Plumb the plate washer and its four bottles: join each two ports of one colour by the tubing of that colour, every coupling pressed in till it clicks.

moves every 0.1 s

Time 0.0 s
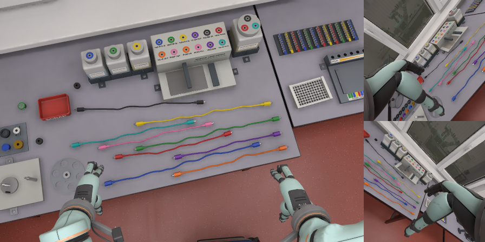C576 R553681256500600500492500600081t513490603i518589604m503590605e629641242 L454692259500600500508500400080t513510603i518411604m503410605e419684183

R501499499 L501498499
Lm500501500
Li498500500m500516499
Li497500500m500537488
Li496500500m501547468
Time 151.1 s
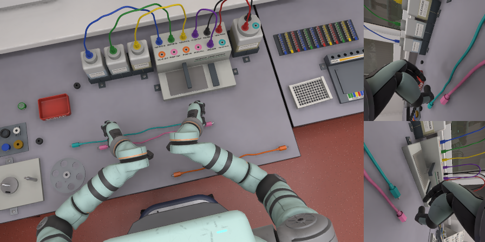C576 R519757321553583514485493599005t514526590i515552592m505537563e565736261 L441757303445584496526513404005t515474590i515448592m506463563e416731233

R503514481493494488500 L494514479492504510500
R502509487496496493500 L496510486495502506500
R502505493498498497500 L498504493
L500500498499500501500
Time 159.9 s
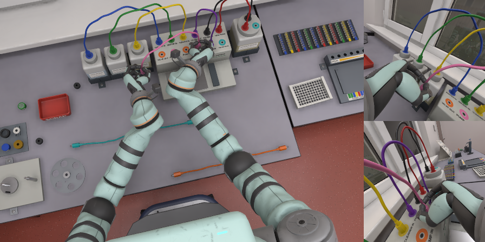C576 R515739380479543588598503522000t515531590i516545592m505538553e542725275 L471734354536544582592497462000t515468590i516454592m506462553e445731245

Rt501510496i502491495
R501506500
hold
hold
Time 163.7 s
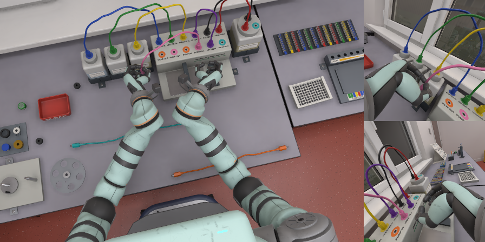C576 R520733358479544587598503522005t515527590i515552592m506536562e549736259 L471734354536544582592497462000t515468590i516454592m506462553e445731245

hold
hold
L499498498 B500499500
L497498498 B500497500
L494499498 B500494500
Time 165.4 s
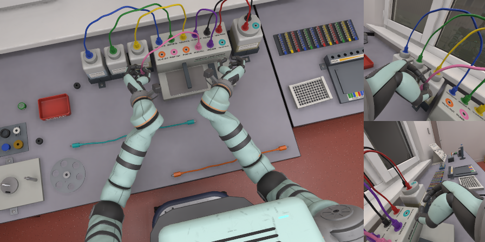C576 R538733362479544587598503522005t515527590i515552592m506536562e566736263 L471734354536544582592497462000t515468590i516454592m506462553e450733243

L490498497 B500490500
L492499497 B500492500
L494499498 B500494500
L496499498 B500496500
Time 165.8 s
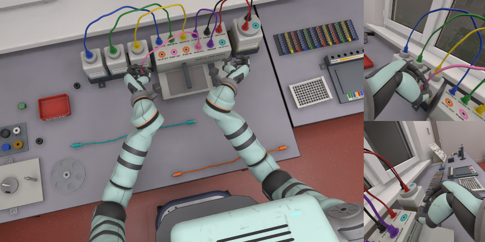C576 R541733363479544587598503522005t515527590i515552592m506536562e570736263 L471734354536544582592497462000t515468590i516454592m506462553e451734242

hold
L499498499
hold
hold
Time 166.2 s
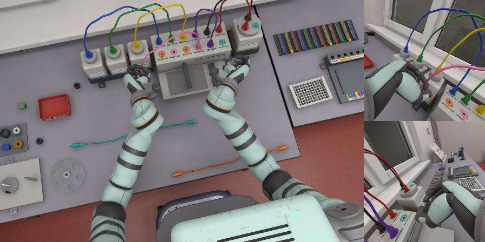C576 R541733363479544587598503522005t515527590i515552592m506536562e570736264 L471734354536544582592497462000t515468590i516454592m506462553e452734242

hold
hold
L506498502500501500500
L512498506500502500500
L521499512500504500500
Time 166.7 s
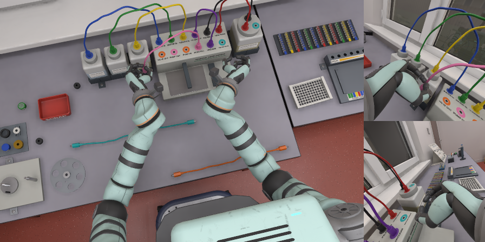C576 R541733363479544587598503522005t515527590i515552592m506536562e570736264 L473734355537544582592496461000t515468590i516454592m506462553e453733244

L529499517500506500500
L533499520500506500500m500500501e512488524
L533499522500505500500t501494497i501505497e513485526
L528500523500504500500t501493497i501506497
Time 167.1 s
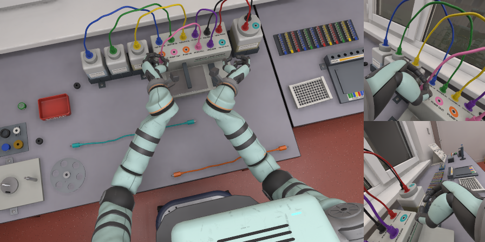C576 R541733363479544587598503521005t515527590i515552592m506536562e570736264 L487734365544544579588497453000t515468590i516454592m506462553e458728253

L521501522i501507496m500500499
L516502518500501500500t501492496i502508495
L511502514t501491495i502509495
L506502509
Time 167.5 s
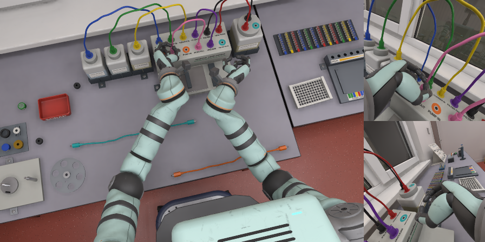C576 R541733363479544587598503521005t515527590i515552592m506536562e570736263 L495736374545544578587497451000t515468590i518454592m506462553e464723261

L503500504t501492496i500507496
Lt500495498i498504498
Lt499496498
Lm500500501
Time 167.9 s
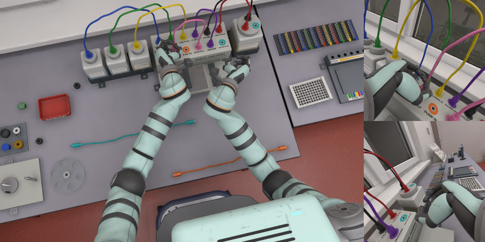C576 R541733363479544587598503522005t515527590i515552592m506536562e570736263 L496736375545544578587497451000t515468590i517454592m506462552e465722262

L500499499
hold
hold
L499499499
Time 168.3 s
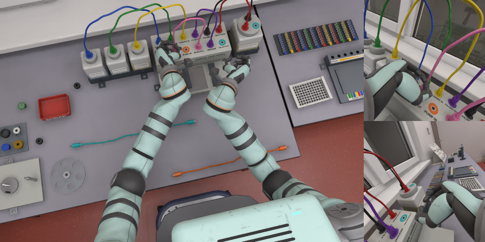C576 R541733363479544587598503522005t515527590i515552592m506536562e570736263 L496737375545544578587497451000t515468590i516454592m506462553e466722263

L498501500
L499503499
L500504498
L500505498
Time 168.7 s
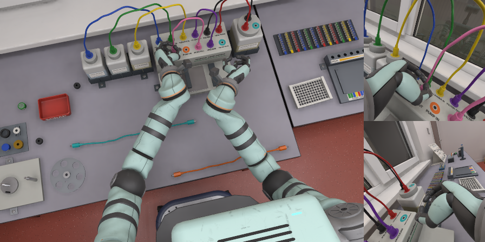C576 R541733363479544587598503522005t515527590i515552592m506536562e570736263 L495738375545544578587497451000t515468590i516454592m506462553e466722262

L500507498
L499509499t501494497i501506497
L499509500t500493497i501507496
L500507500t500492497m500500499
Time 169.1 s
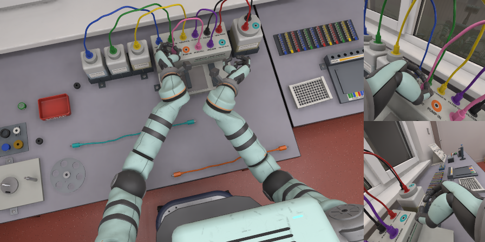C576 R541733363479544587598503522005t515527590i515552592m506536562e570736264 L495740375545543578587497451000t517468590i517454592m506462553e466722262

Lt499491496i501508495
Lt499491496i501509495
L499505499
Lt498491496
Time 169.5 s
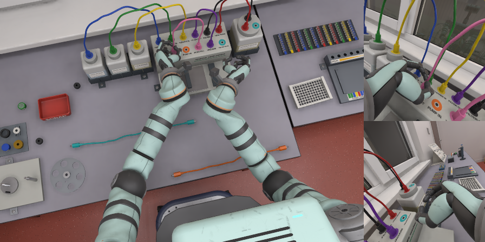C576 R541733363479544587598503522005t515527590i515552592m506536562e570736264 L495741375545544578587497451000t519468590i522454592m506462552e466722262

hold
L499504499
L499507499
L499511499
L499514499
